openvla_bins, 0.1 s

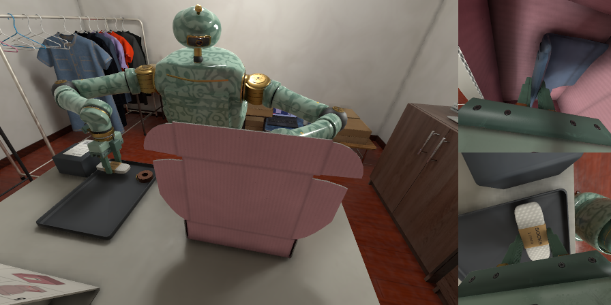R -430 50 766, -4 84 54, 18 -52 83, 46. L 56 153 635, -40 84 38, -17 34 -93, 13. Base. Camera 1266, 4 -84 -54

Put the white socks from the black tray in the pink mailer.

128 128 128 128 128 128 94 128 128 128 128 128 128 0 128 128 128
